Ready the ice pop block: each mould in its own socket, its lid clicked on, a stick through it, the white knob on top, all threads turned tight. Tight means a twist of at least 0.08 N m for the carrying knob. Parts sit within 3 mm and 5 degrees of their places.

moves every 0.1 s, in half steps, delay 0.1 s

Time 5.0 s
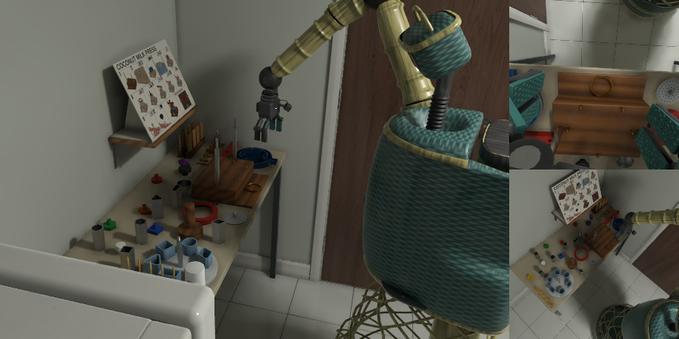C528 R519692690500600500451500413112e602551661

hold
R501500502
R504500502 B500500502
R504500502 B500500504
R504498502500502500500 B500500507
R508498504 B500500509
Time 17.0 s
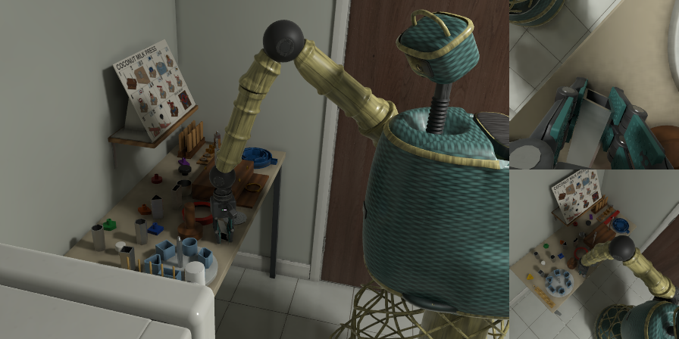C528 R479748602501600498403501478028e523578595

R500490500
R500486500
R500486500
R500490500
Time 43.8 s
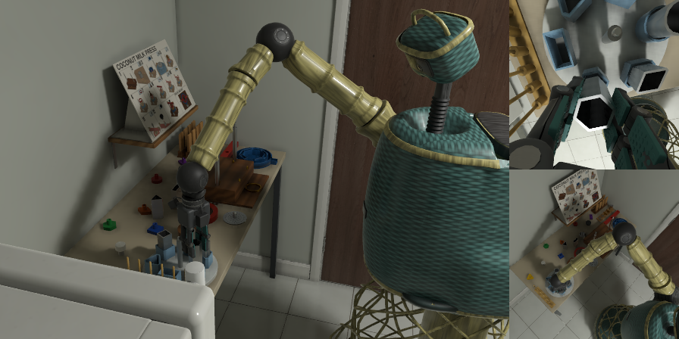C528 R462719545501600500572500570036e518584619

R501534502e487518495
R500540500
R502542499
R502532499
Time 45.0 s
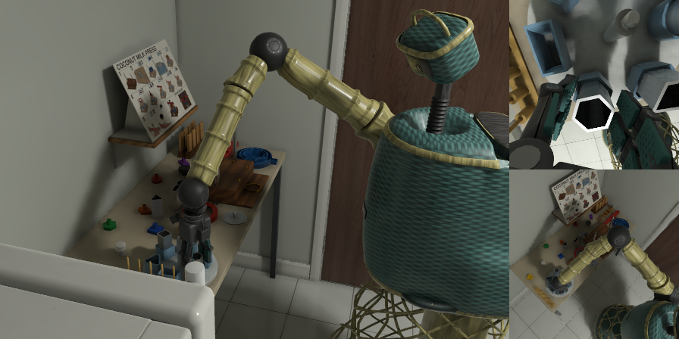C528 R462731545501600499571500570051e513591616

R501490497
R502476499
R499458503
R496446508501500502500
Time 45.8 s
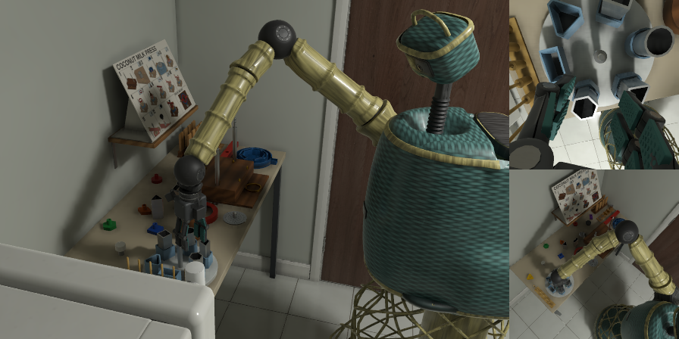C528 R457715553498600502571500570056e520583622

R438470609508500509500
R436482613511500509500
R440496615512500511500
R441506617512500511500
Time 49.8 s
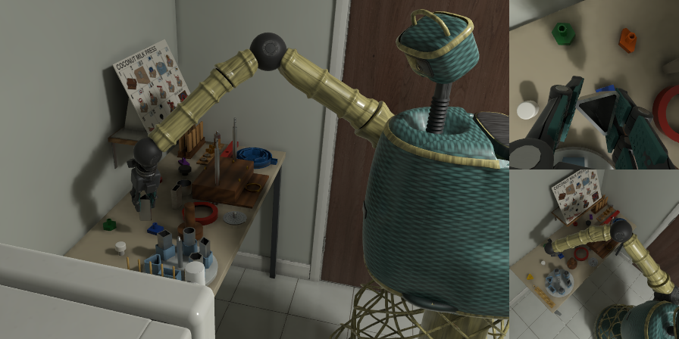C528 R412716600482594529586500552038e513593627

R511486384500522500500e491502415
R524492385498522501500e495498417
R537496391498520501500e503492423
R549498394500518500500e508488427
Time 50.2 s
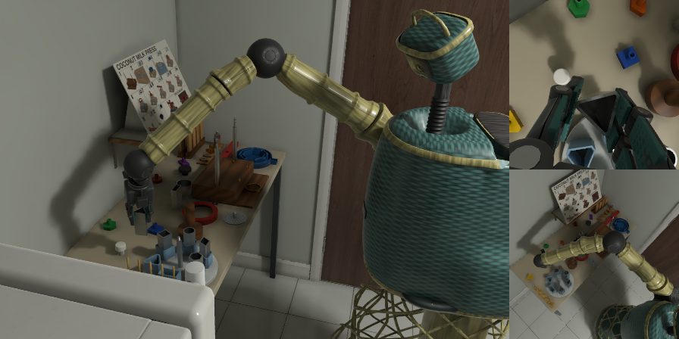C528 R415713575487594532593501537038e511593608

R555506407500516500500e510490436
R553512421500514500500e509492446
R536520449500508500500
R518522473499504498500
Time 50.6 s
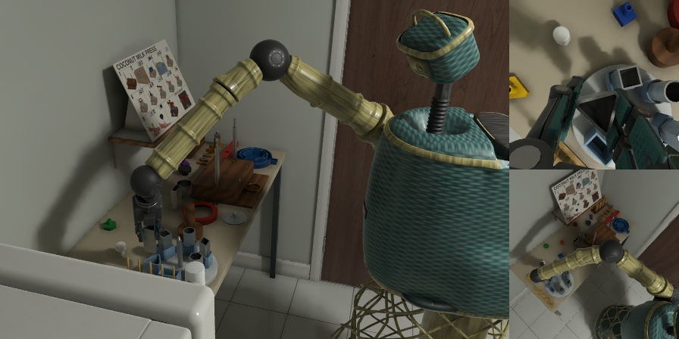C528 R427715555490594533597501526038e513591593

R507514493
hold
R500498500
hold
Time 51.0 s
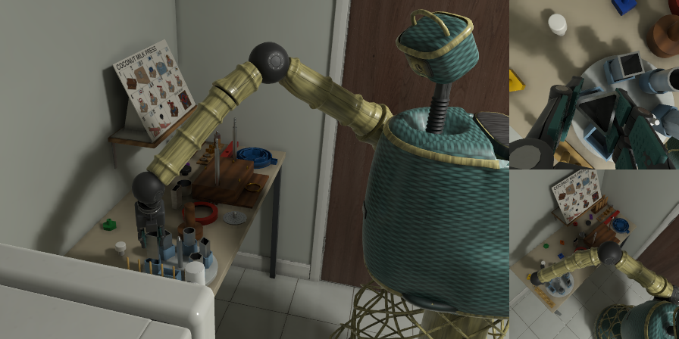C528 R428718554491594533597501525038e513592590

hold
R498508501
R496516501502500499500
R496526501
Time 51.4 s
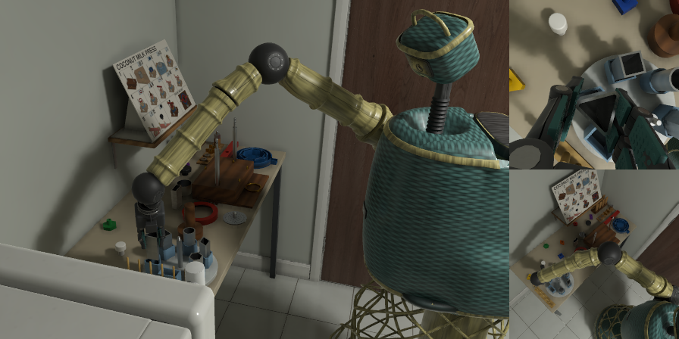C528 R428719554491594533597500525038e513593590

R497532499
R500540500
R500544500
R500536500
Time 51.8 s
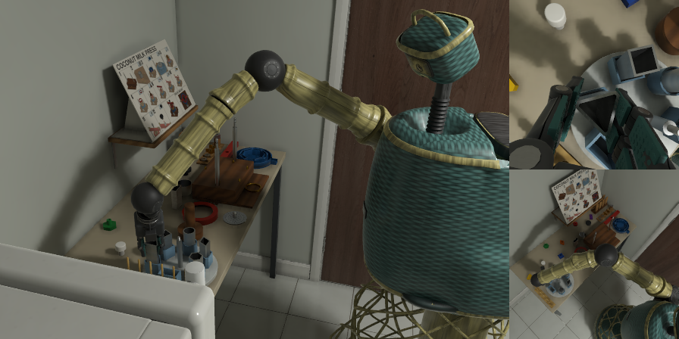C528 R427727554492594534597500525038e510597588

R502524499
hold
R500500500
hold
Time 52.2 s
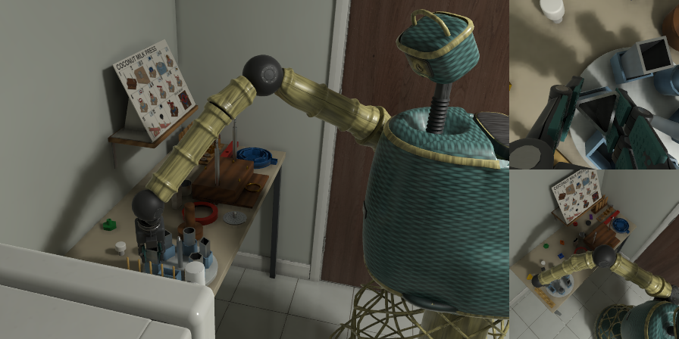C528 R427731554491594534597500525038e509601587

hold
R500500500500500500516
hold
hold
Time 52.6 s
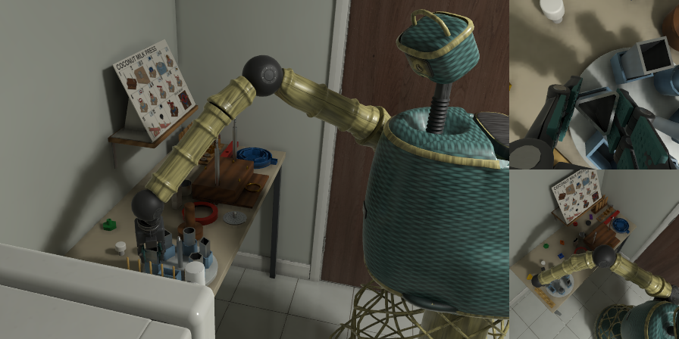C528 R427732554492594534597500525049e509601587

hold
R502496499
R502484499
R502468496
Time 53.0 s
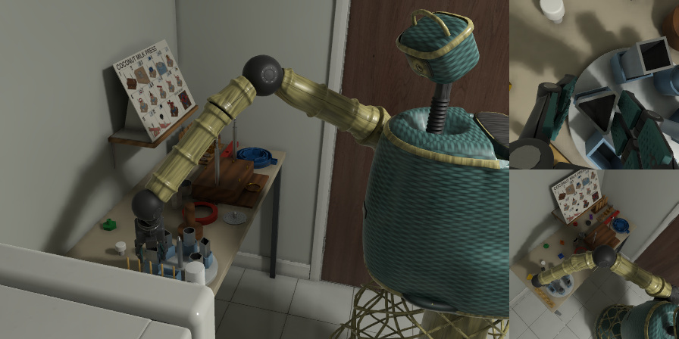C528 R427731554492594534597500525054e509601587

R503454493e511476509
R504448495e513474515
R503448522497504499500e514468532
R504454555494508499500
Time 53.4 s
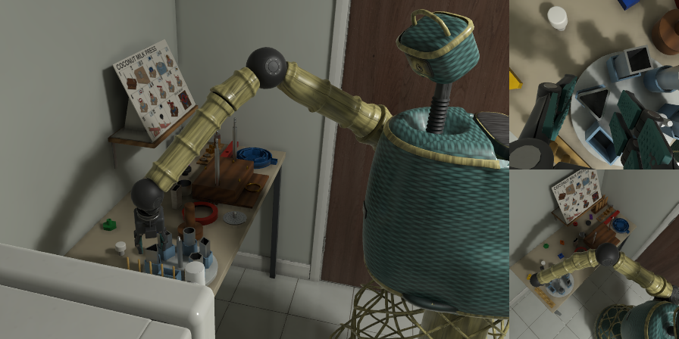C528 R428721553492594533597500525054e511596589

R509462588491514497500
R513468612488518496487
R520474622486520497500
R527478622484522498500e530470620
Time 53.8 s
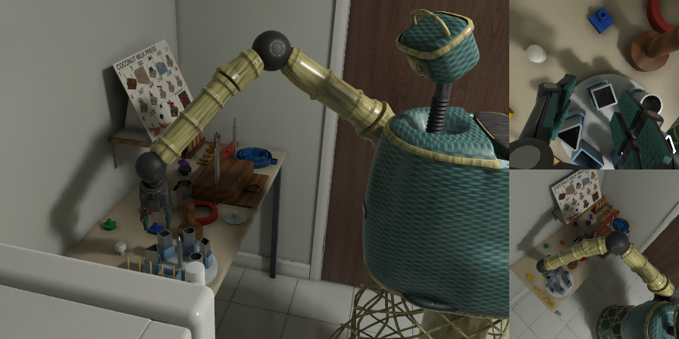C528 R430713574496596527599500513049e515587605

R533484620483524500500e535476623
R534488622483526500500e540480620
R530494622483526500500e541490617
R522500622484524501500e538500614
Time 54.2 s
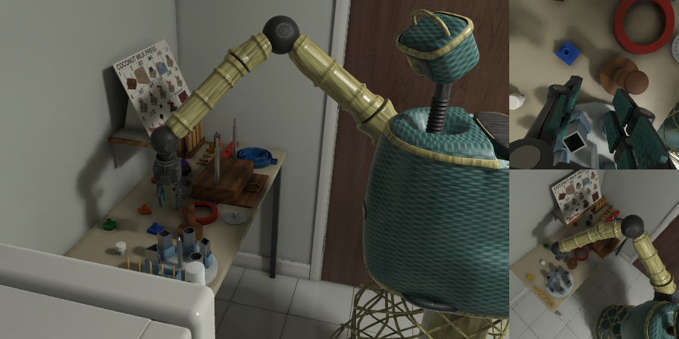C528 R437710601500599514600501495041e523581632

R510508621486522500500e534514607
R497512625487520502500e529524601
R486518623489516502500e522534589
R479522623492512503500
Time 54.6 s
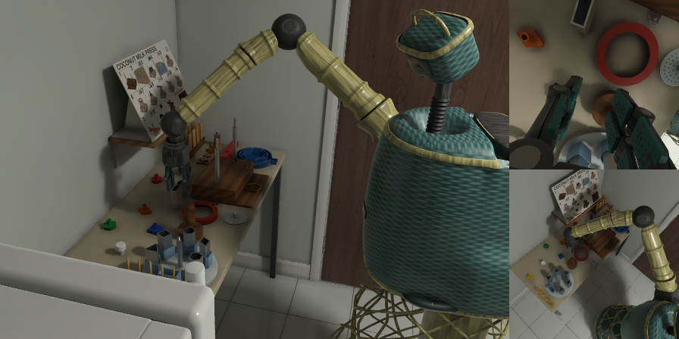C528 R438712628500600503598500479041e531584656

R474530612496508501500
R472536598
R480534567
R489526534
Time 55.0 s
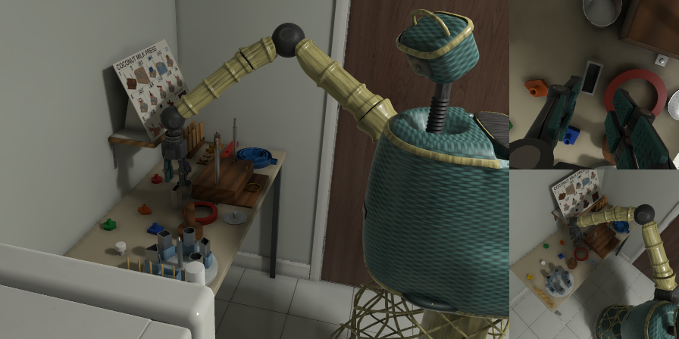C528 R433719652500600499596499474041e532594670

R497512509
hold
R501498497
hold
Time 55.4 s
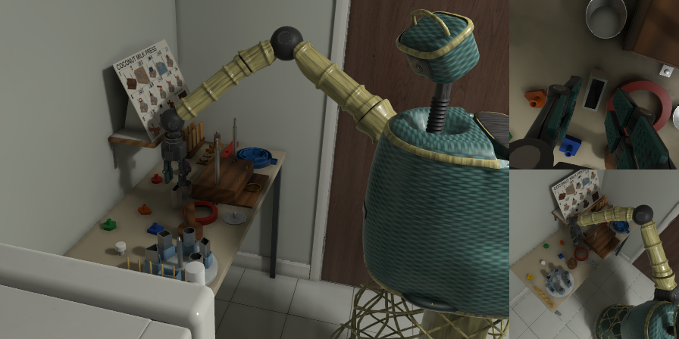C528 R432722655500600500596500474041e531597672

R499502498
R499512498
R501524497
R501542497
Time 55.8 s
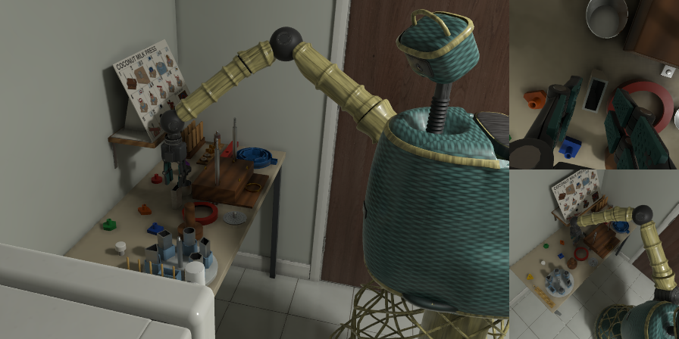C528 R432724654500600500596500474041e530597671

R501552497500502500500
R501546497e484526501
R499532498e491520504
R500516500
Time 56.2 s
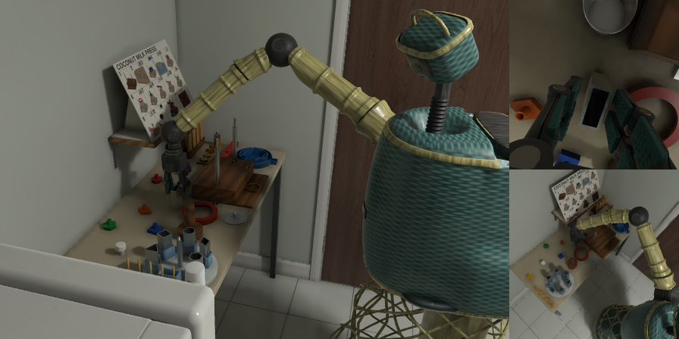C528 R432734654500600500596500473041e527602671

R501502497501500502473
R501498497
R502498499500500500500
R500500500
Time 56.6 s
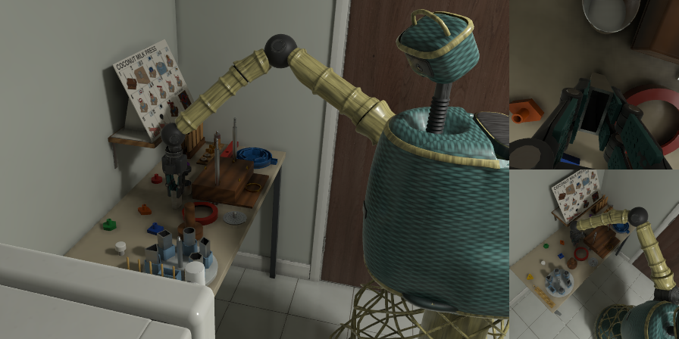C528 R432735654500600500596500473022e526603671

R500498500
R499484496500498500500
R501470487500496500500
R506458459500488500500
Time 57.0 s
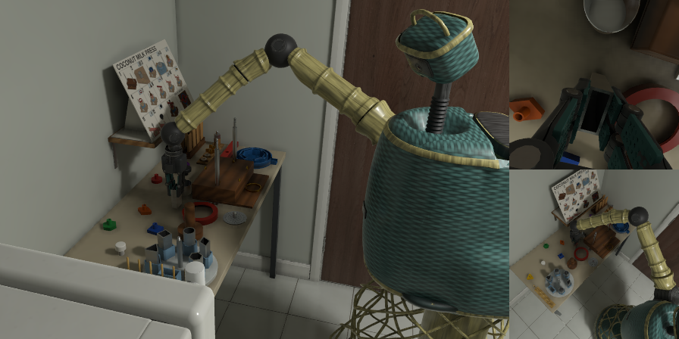C528 R432733654500600500597500474022e526603671

R512452429500480500500
R513450405502474499500
R513450390500468500500e500466464
R509454385500462500500e496474466
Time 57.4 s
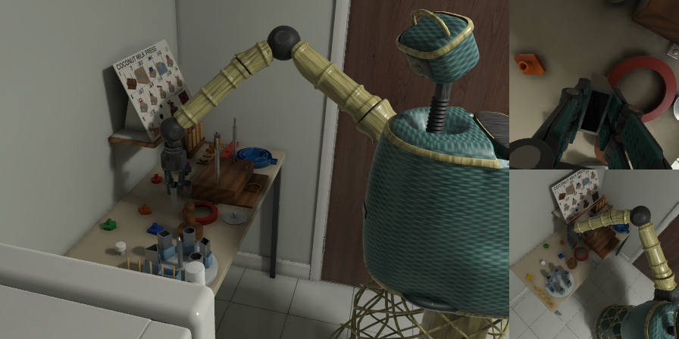C528 R434723637500600501600500490022e528595666

R509454388499458498500e495480467
R506454387499456498500e493484464
R504452388500454500500e493486464
R504450388500452500500
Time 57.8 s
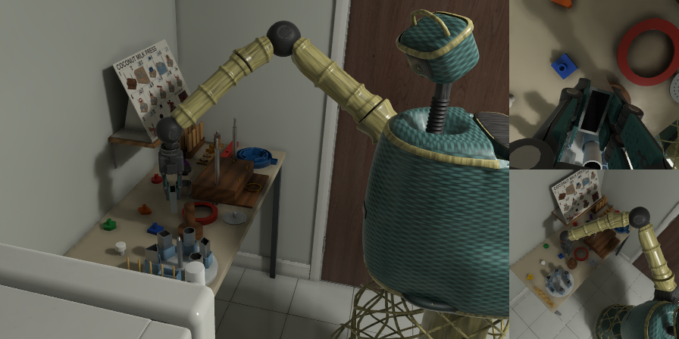C528 R435712612500600500597500523022e527590658

R504452388499450498500
R503456387499450498500
R505462386498452501500
R508466383498452501500e481500457
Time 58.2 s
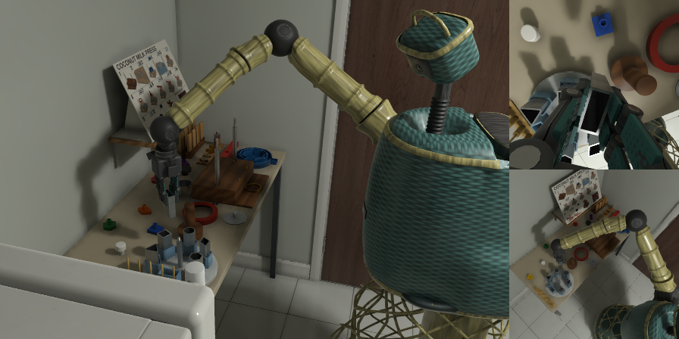C528 R436702586500600500581500558022e524587648

R511472384500452500500e477506455
R512484381499454498500
R516500381499458498500
R517522390500460500500
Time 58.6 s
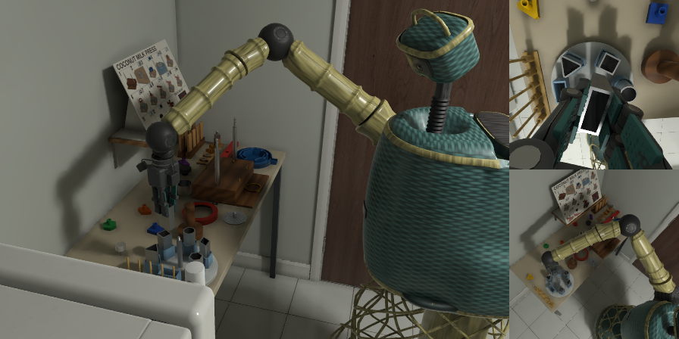C528 R439697560500600500556500583022e519588636

R516548402498464501500
R512574429498470501500e463548460
R508586458498476501500
R505572482497484499500
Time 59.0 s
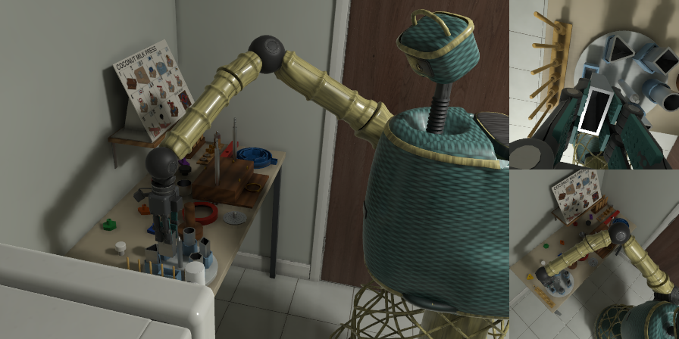C528 R442710541500600500533500595022e512595624

R502546496500492500500
R502520499500496500500
hold
hold
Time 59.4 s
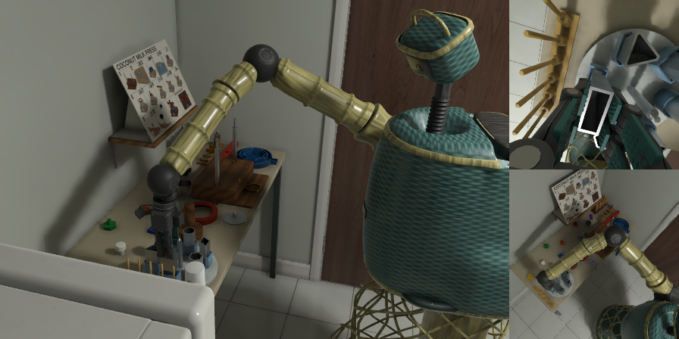C528 R442718540500600500526500596022e508601621

hold
R501508502
R504518502
R506526501
R503532501502500499500
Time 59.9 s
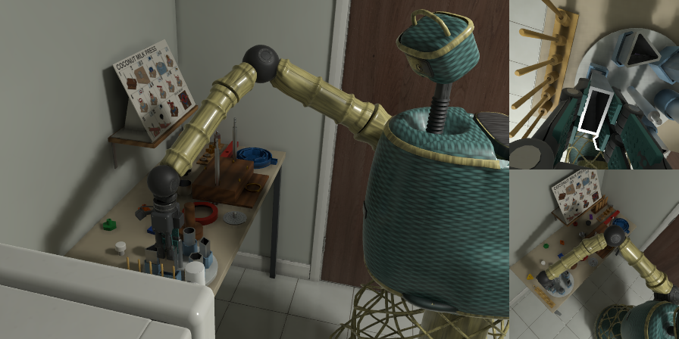C528 R443720540500600500527500596022e508602621

R502542499
R500546500
R500536500500500500500
R500522500
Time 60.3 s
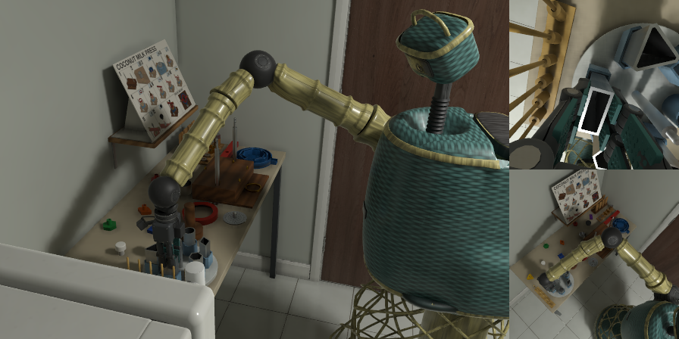C528 R443729540501600500527500596022e505606619

R500512500
hold
hold
R500500500
hold
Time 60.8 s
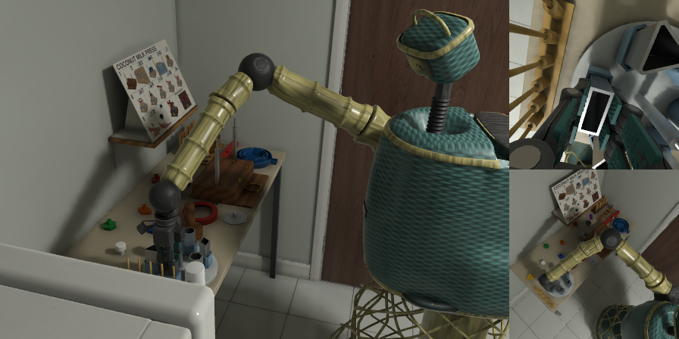C528 R443731540501600500527500596022e505607619

hold
hold
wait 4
R500500500500500500515
hold
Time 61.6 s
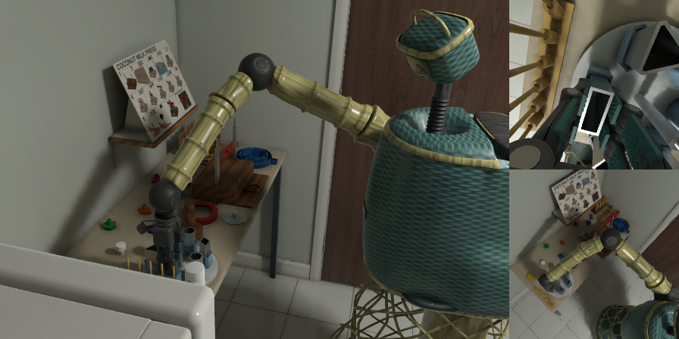C528 R443731540501600500527500596022e505607619

hold
hold
R502496499
R500490500
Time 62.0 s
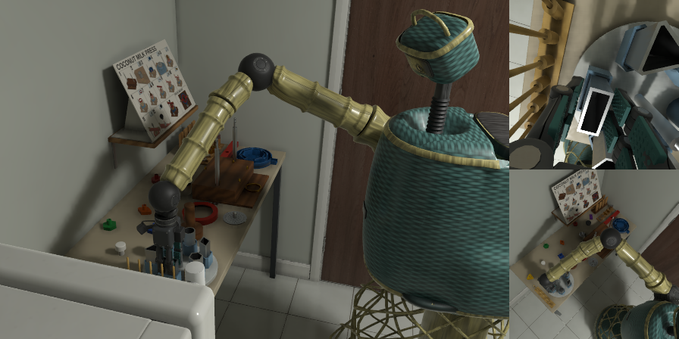C528 R443731540501600500527500596037e505607619

R501480502
R501460502
R502446499
R502452499
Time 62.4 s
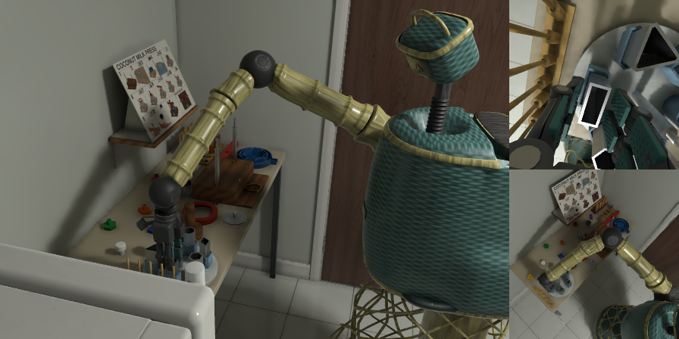C528 R443727540501600500527500596037e506604620

R500470500
R500486500
hold
hold
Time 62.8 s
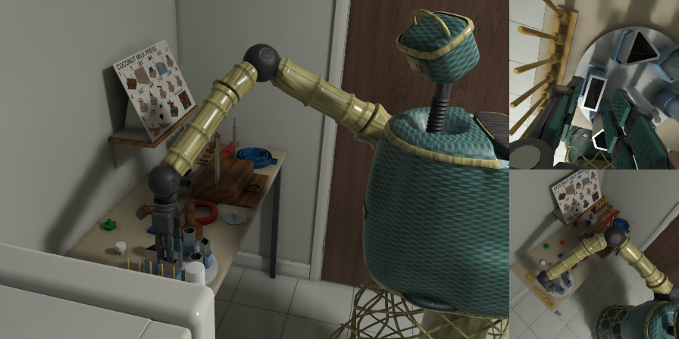C528 R443719540501600500527500596037e508600621

hold
hold
Re507482478
Re515462454
Re520456443
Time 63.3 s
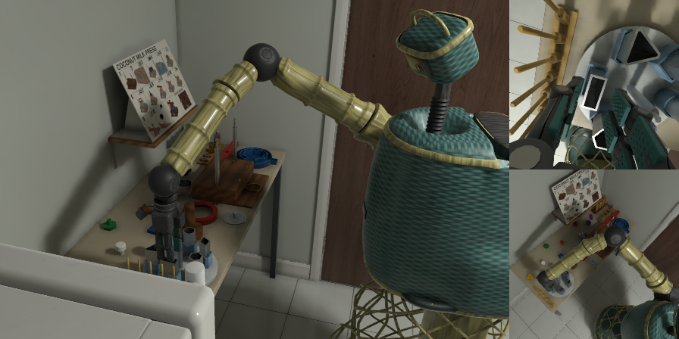C528 R443719540501600500526500596037e509599619

Re522458439
Re520464441
R500500500e520468443
R500500500e514478459
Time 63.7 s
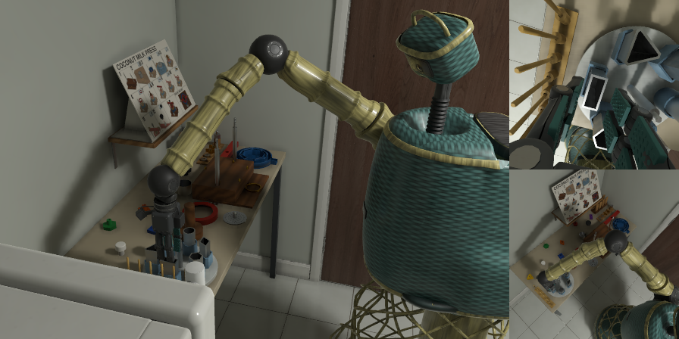C528 R443719540501600500526500596037e514590606

Re507492481
hold
hold
hold
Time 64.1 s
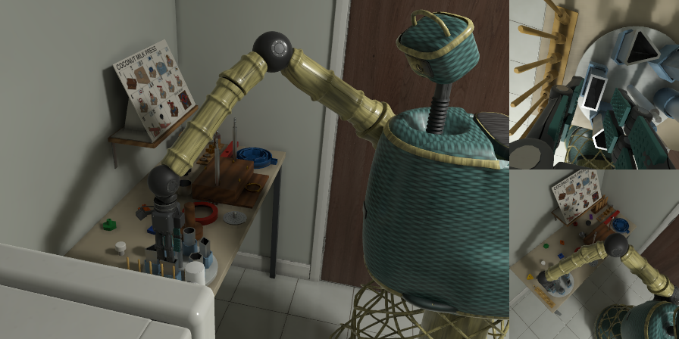C528 R443719540501600500527500596037e516587601

R501482502
R500462510500500500507
R499440537
R500428568
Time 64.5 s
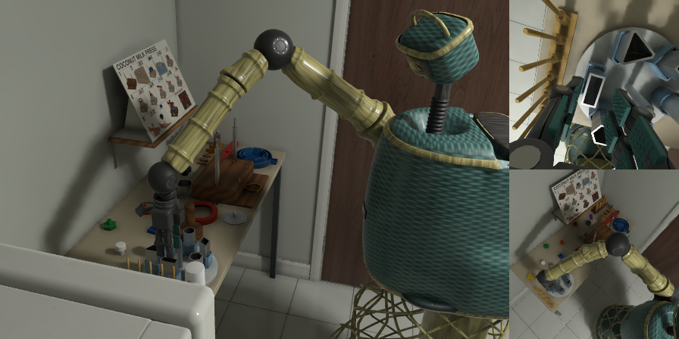C528 R443715541501600500527500596041e517585602

R497436596
R493450615500500500500
R490466625502498506500
R491474627503496512500
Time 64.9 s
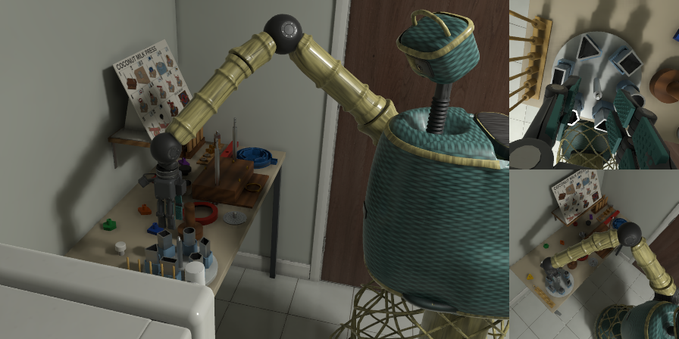C528 R442702561500600500527500596044e524577619

R490478628506494515500
R489482626506494520500
R486486630507494522500
R486488630507494524500
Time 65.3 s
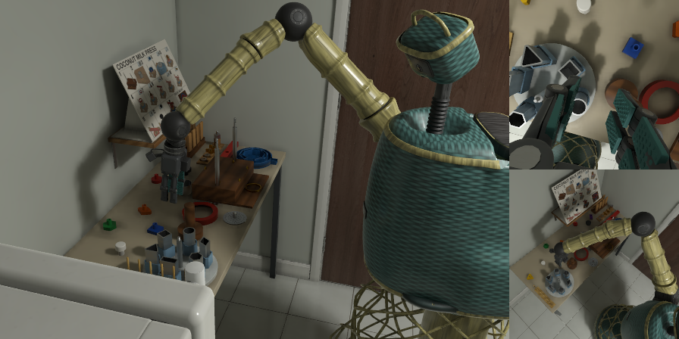C528 R440697589488599502523501597044e533571635

R485492628505492525500
R485494628506492527500
R485500628506492527500
R485502628506492530500
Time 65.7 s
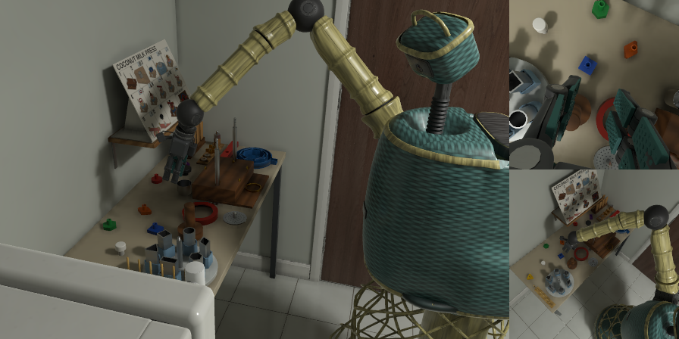C528 R436695618469595505517501599044e544567649

R485508628506492530500
R486514630506492530500
R486522625505492528500e494490477
R487528624503492529500e467492433
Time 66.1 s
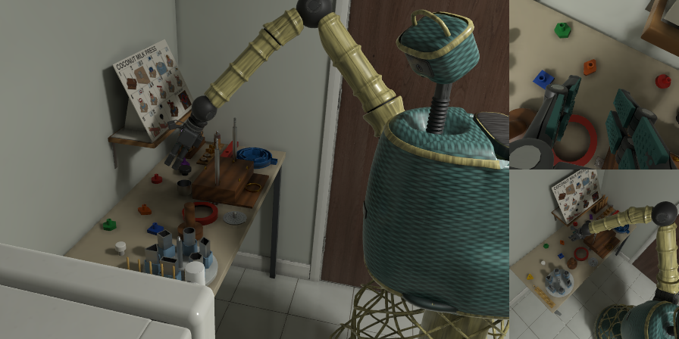C528 R433697647449586505510500599044e550566657

R488534622503494529500e437506403
R488540619503494527500e422530420
R485548617502494525500e425554468
R484560612502494525500e436574519
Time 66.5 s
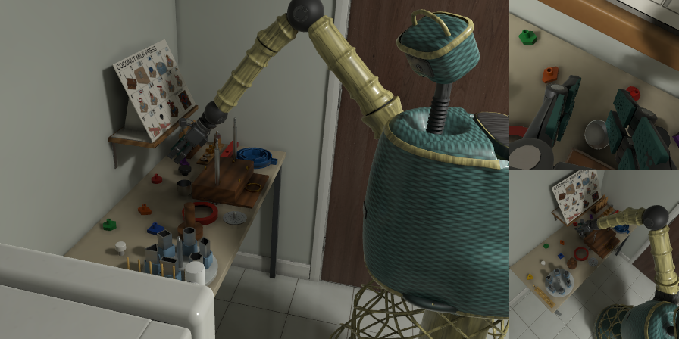C528 R431705674432573502504501600044e540568646

R478572607501494523500e443588551
R467580594502496521500e448598562
R453582573503498515500
R444578552502498511500
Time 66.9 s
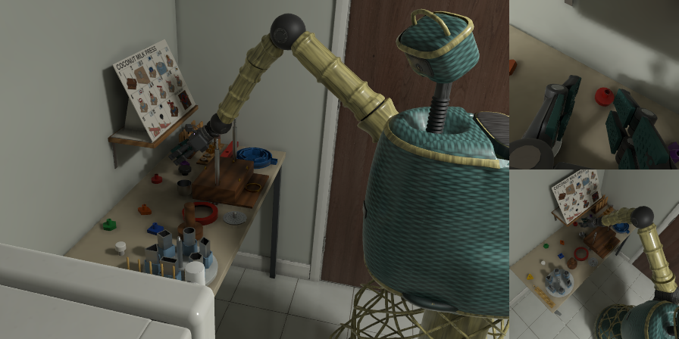C528 R426720697421561499499501600044e529586656

R447556526
R462534509
R479512497
hold
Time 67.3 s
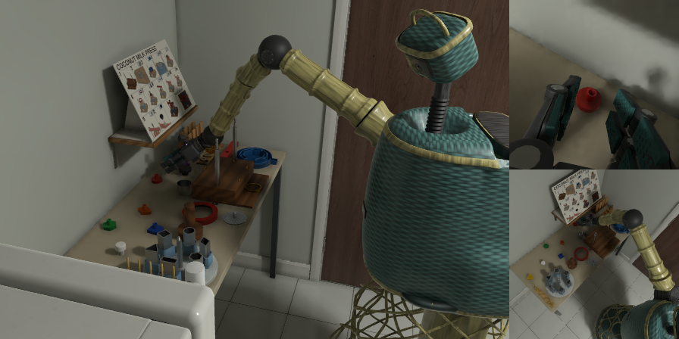C528 R416733706418558498498500600044e520603661

hold
hold
hold
hold
hold
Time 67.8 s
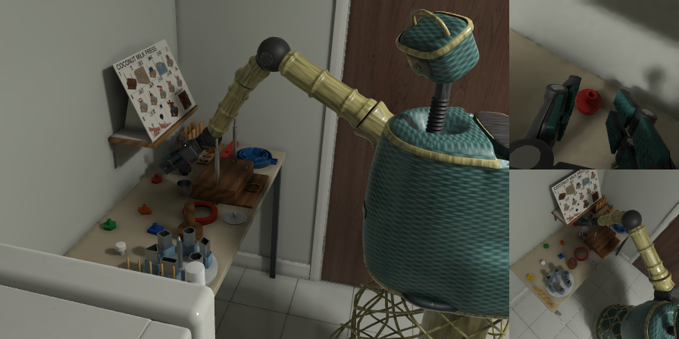C528 R415734705418558499498500600044e520604661

R498498497
hold
hold
hold
R496504501498500501500e501506509
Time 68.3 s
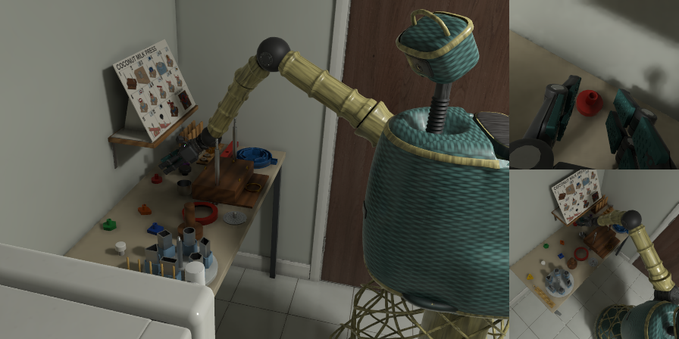C528 R415734705418558499498500600044e519604660

R487510499e497516509
R478520500e488526503
R468526500e483536500
R463526499e480540499
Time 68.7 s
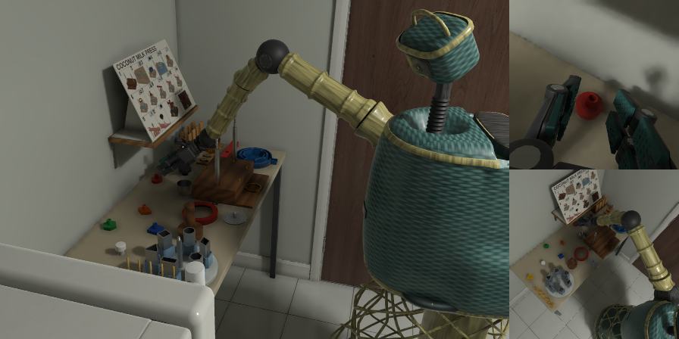C528 R412736705418557498498501600044e518607662

R464526497e482538498
R473518499e487528499
R484512498e492518498
R492502498e496508498
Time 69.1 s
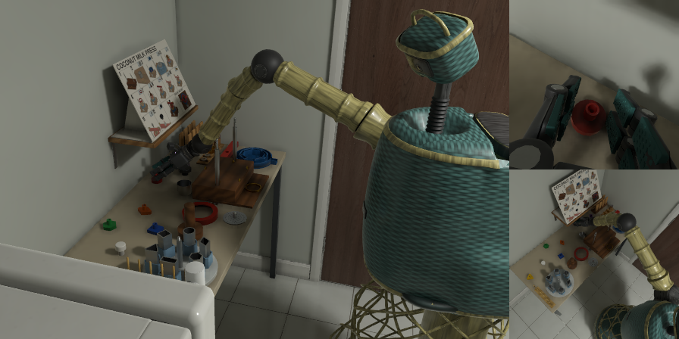C528 R405742705418558498498500600044e515615662

R499498498501500502465e499502498
hold
hold
hold
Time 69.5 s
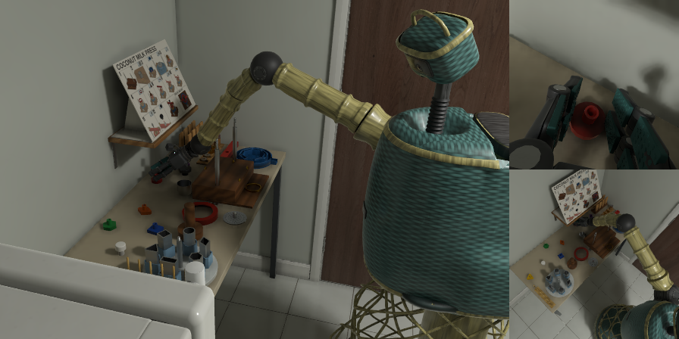C528 R404742705418557499498500600032e514616661

R499500498
hold
R502498499
R514490500
R529480500
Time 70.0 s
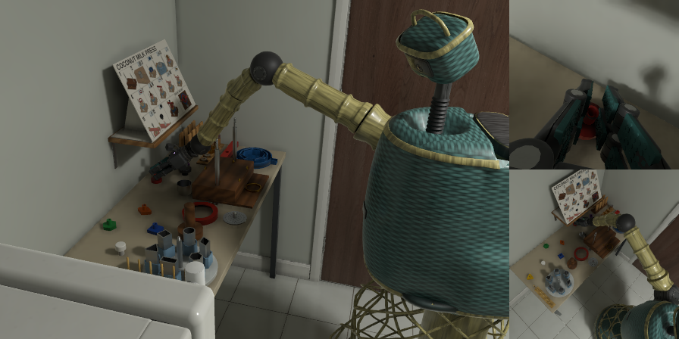C528 R404742705418557499498500600016e514616661

R550460495500496500500
R567442489500492500500e542428513
R575426476499486498500e556412511
R574416460499484498500e558404500
